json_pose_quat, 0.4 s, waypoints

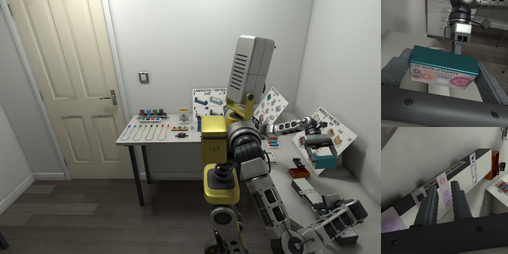R 389 -169 91, -6 71 -70, -13 69 71, 20. L 431 -37 259, 4 -91 -42, -100 0 -8, 90. Base. Camera -112 -899 868, -6 89 -45, 100 4 -4
{"right": {"position": [0.389, -0.169, 0.091], "rotation": [0.003, 0.073, -0.920, -0.384], "gripper": 0.020}, "left": {"position": [0.431, -0.037, 0.259], "rotation": [0.355, 0.580, -0.611, 0.406], "gripper": 0.090}, "base": [0.000, 0.000, 0.000]}

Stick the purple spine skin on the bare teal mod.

{"right": {"position": [0.386, -0.138, 0.050]}, "left": {"gripper": 0.050}}
